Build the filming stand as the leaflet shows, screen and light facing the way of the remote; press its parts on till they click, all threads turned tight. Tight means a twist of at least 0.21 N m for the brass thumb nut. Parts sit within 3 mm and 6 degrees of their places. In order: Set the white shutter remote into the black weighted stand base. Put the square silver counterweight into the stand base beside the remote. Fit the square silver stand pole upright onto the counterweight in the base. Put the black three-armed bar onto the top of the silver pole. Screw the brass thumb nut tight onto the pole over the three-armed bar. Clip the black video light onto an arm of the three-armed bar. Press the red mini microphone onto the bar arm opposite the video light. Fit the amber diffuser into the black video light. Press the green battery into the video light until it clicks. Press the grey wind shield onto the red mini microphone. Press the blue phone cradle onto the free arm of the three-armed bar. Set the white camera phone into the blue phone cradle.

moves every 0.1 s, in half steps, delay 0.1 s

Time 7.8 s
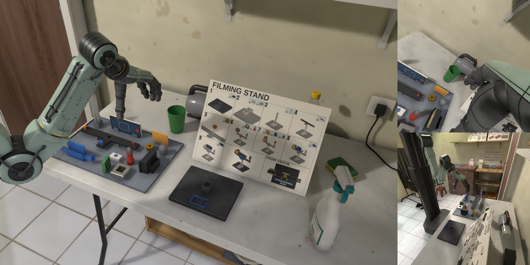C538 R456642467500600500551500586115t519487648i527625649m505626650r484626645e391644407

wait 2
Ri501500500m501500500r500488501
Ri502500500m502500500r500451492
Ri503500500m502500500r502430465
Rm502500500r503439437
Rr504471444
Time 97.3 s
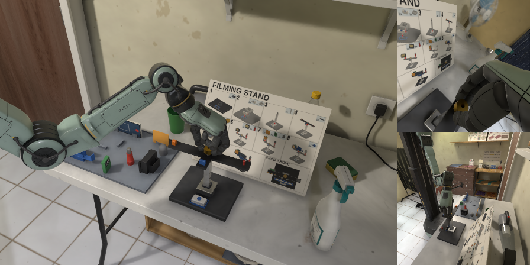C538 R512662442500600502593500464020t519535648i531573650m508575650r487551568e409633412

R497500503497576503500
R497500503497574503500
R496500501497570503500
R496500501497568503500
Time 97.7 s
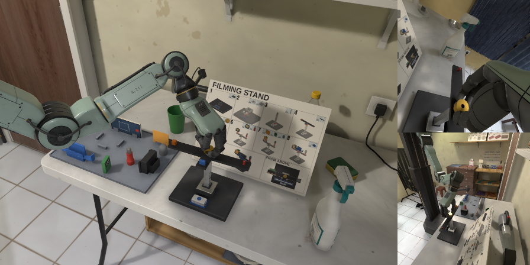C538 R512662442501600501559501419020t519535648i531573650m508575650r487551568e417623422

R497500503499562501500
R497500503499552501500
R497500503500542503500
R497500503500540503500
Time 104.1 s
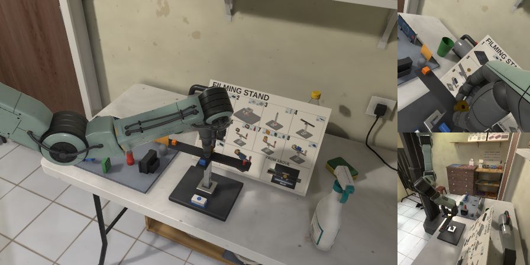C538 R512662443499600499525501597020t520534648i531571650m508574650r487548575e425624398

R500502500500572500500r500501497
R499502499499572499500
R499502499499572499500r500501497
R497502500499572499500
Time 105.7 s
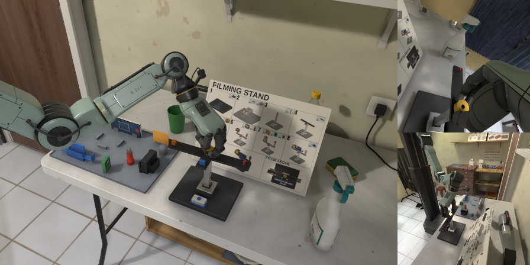C538 R512662442501600501560500420019t520534648i531571650m508575650r486551567e418622423

R494500503500556503500
R494500503500546503500
R494500503500542503500
R496500504500540503500
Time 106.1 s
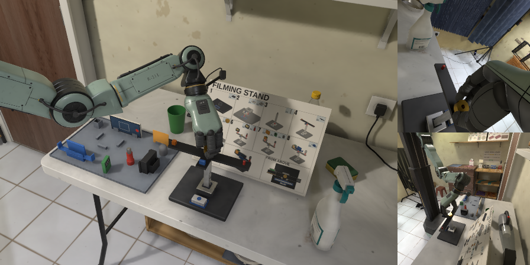C538 R512663442501600501523501403019t520534648i531571650m508575650r486551567e427609428

R496500504499536504500
R493500504500522503500
R493500504500508503500
hold
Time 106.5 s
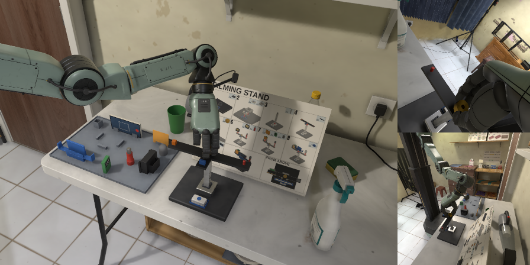C538 R512663442501600500501500400019t520534648i531571650m508575650r486551567e432599430

hold
R496500504t499508498i499494498m500493497
R496498504t500503499i500498499m500498499
Rt500499500i500501500m500501500
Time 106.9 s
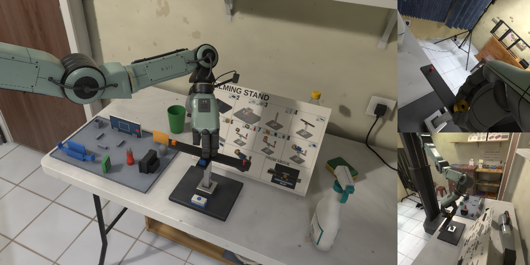C538 R512662442501600500500500400020t520534648i531571650m508575650r486551567e433599430

hold
Rt500499500i499501500
R496500501501496501500t500499500m500500499
R496500501501482501500t500497500i500502500m500502500
R497500503500466503500t500495500i500507499m500506499r500499503
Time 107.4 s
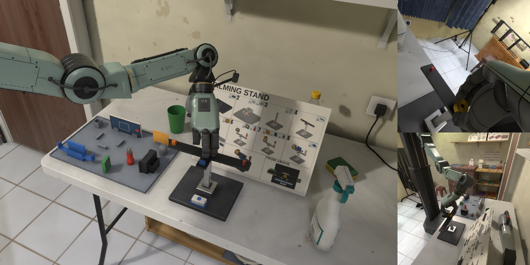C538 R512662442501600501503501400024t520533648i531575651m508577650r486551567e431603430

R497500503499460501500t499496500i499510499m500506500r501498507
R497500500500460500500t499499500i499509499m500504500r501497508
R499500499500456500500i500503500m500501500r501498508
R500500500500446500500i500499500r500499505
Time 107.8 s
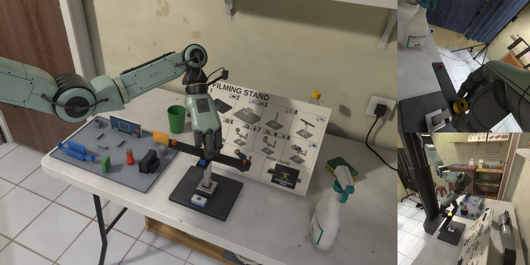C538 R512662443500600501533501406036t520529648i531585650m508583650r487549575e423615426

R500502500500436500500t500501500r500500504
R499502499500432500500
R499500499501430499500i500499500
R500500500501426499500
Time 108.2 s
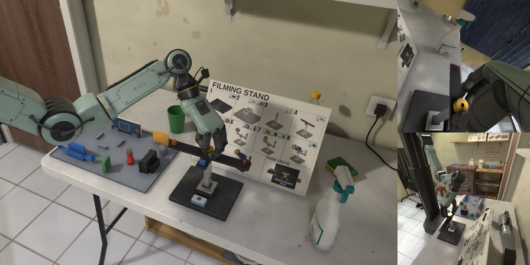C538 R512662443499600500574501433034t520530648i531583650m508583650r487548579e413628418

R500502500501424499500
R500502500501426499500
R500502500500428500500
R500500500500428500500
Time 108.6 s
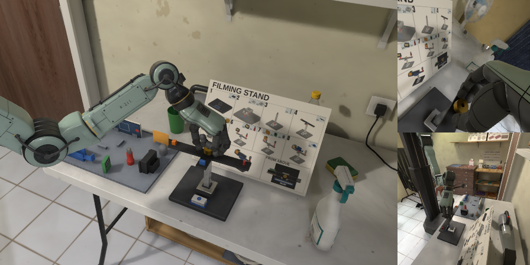C538 R512662442500600499599500485033t520530648i531582650m508583650r487548580e407635409

R501500499503428500500
R501502499503430500500
R500502500501430501500
R500500500503430503500
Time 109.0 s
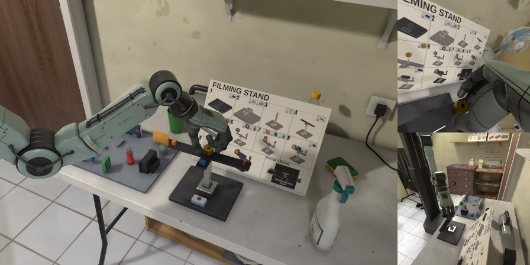C538 R512662442500600499592500539033t520530648i531582650m508583650r487548580e410635402

R501500499503430503500
R501500499501428501500
R500500500501428501500
R500500500503428503500
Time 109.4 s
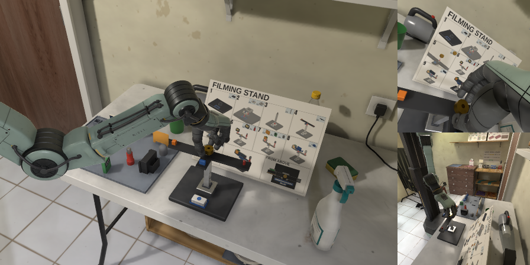C538 R512662442501600499558501582033t520530648i531582650m508583650r487548580e419629398

R500500500501428504500
R500500500500430503500
R500498500501438501500
R500496500501448501500
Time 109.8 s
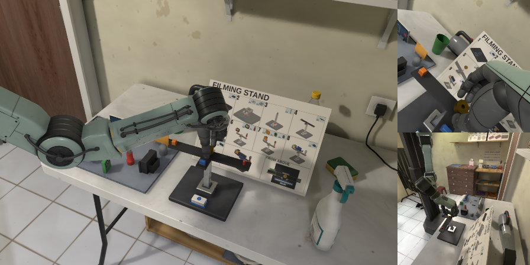C538 R512663442501600499507501600033t520530648i531582650m508583650r487548580e432616398

R500498500500454503500
R500500500499456501500
R500498500500466500500
R500498500500484500500
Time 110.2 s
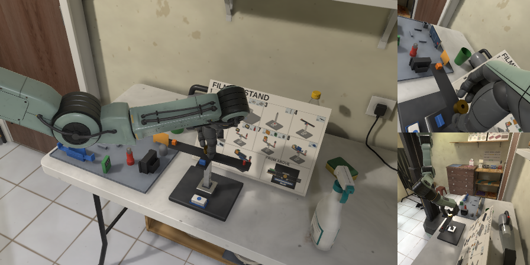C538 R512663442500600500472501596033t520530648i531582650m508583650r487548580e441603400

R499498499
R499498499500500500500
hold
hold
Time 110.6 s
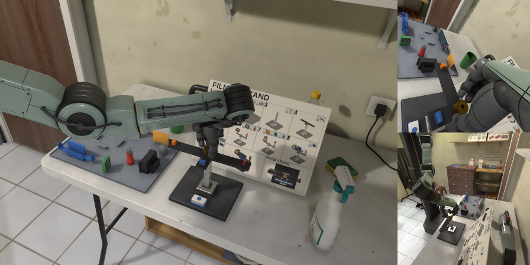C538 R512662442500600500468500595033t520530648i531582650m508583650r487548580e442602401

Rt500502500i500498500m500497500
R501502501t500504500i500496500m500495500
hold
Rt500504500i500496500m500495500
Rt500498500i500496500m500495500
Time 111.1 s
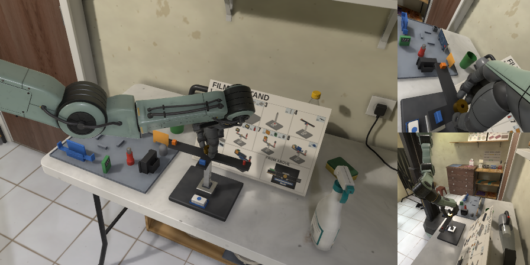C538 R512663442500600500468500595027t520532649i531578650m508578650r487548580e442601401

Ri500496500m500495500
Ri500496500m500495500
R499500501500504500500i500496500m501500500
R499500499500518500500t500501500i500501500m500499500
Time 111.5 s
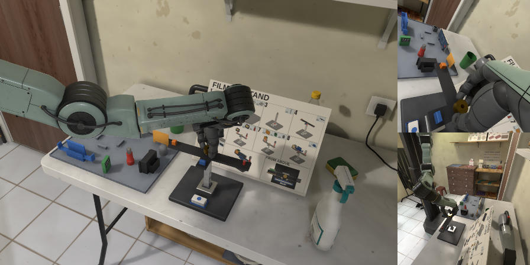C538 R512663443500600500469500595024t520530649i531574650m508573650r487548580e441602401

R500500497500536500500t500505500i500500499m500498499r500500499
R499500499500544500500t500509498i499498499m499496498r500500497
R500500500500544500500t501511498i499495499m500494498r500500496
R500500500500550500500t501511497i499495499m500493497
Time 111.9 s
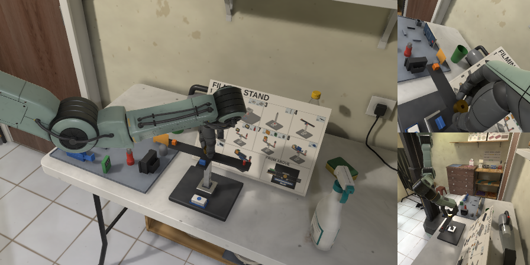C538 R512663442500600499495501600022t519532648i531574649m508574650r487548578e433615398

R500500500500560500500t502511498m500492497r500500496
R500500500500568500500
R499500499500572500500r500500497
R497502500499572499500t501511497r500501497
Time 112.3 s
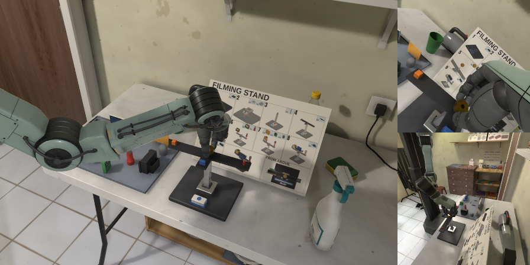C538 R512663442499600500542501591021t520533649i530573649m509574650r487548573e421628398

R499502501499572499500
R497500500499572499500r500501497
R497500500499570499500
R497502500500570500500t501510498r500501497
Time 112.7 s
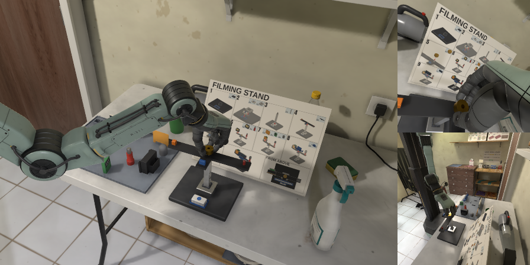C538 R512663442500600500584500555021t519534648i530573650m509574650r487549570e410635401

R497500500499570501500
R497500500497570500500
R499502501497572500500r499502499
R497502500499574501500
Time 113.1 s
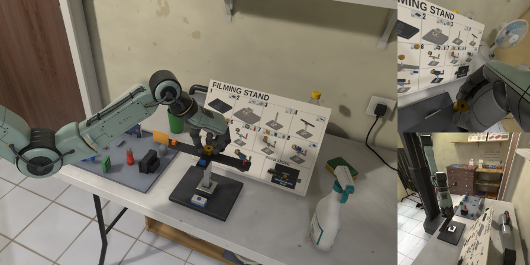C538 R512663442500600501600500503021t519534648i531573650m509574650r487550568e407636408

R497502500499572501500
R497502503496574501500
R497502503497576503500
R497502503499574501500
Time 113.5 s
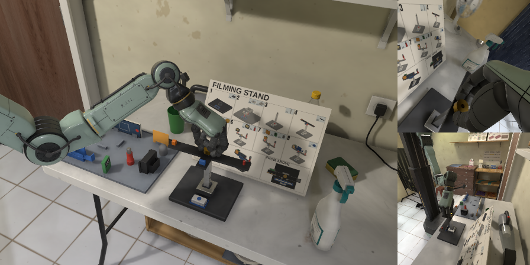C538 R512663442500600501586500448021t520534648i531573650m509574650r486552567e412630417

R497500503497572503500
R497500503497570503500
R497500503499564501500
R497500503500554503500
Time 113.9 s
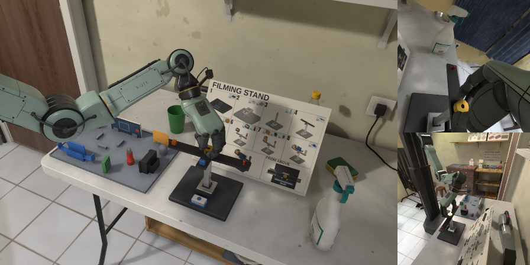C538 R512663442501600501546500411021t519534648i530573649m509574650r486552567e421617425

R497500503500544503500
R497500503500540503500
R497500503500538503500
R497500503500534503500
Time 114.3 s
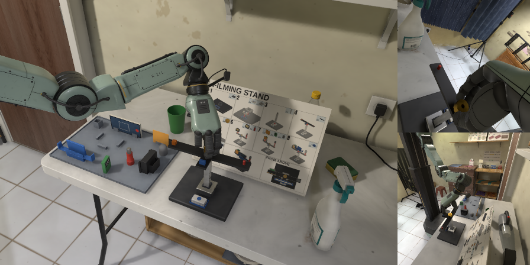C538 R512663442501600501513500401021t519534648i530573649m509574650r486552567e430604429

R497500503500520503500
hold
hold
Rt501509498m499492497
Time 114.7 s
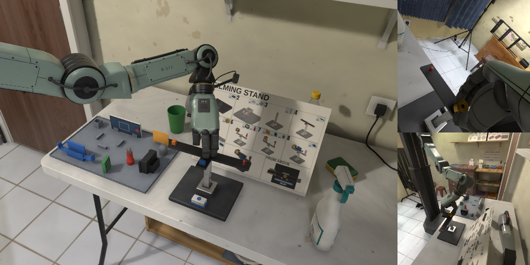C538 R512663442501600500500500400021t519534648i531573650m509574650r486552567e433599430

R497498503t501504499i500498499m500496498
Rt500499500i500501500m501500500
R499498504500496503500m500501500
R499498504500482503500t500499500i500501500
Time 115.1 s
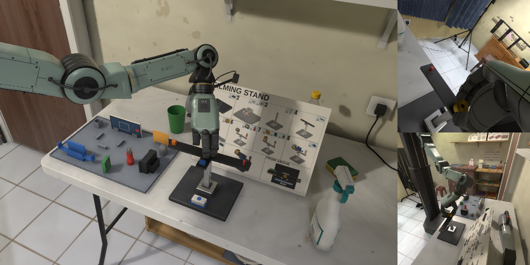C538 R512663442500600500501500400024t520533648i531575650m509576651r486552567e433599430

R499500501500466500500t500499500m499500500
R499502501500460500500t500498500i500501500m500501500
R499500501500460500500t500495500i500505500m500505499r500499502
R499500501500458500500t500497500i499506500m500508499r501497507
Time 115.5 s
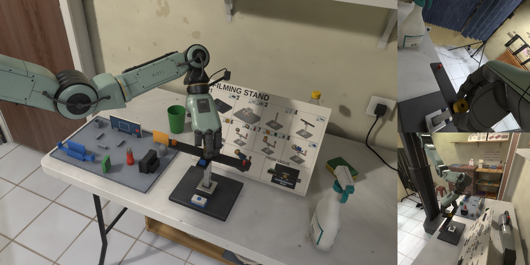C538 R512662443500600501529501404028t520531648i531578650m508578651r486552567e425612427

R499502499500448500500t500499500i499506500m500506499r501497508
R500502500500438500500t500501500i500502500m500502500r501497508
R499500499500432500500m500499500r500499506
R499500499501428499500
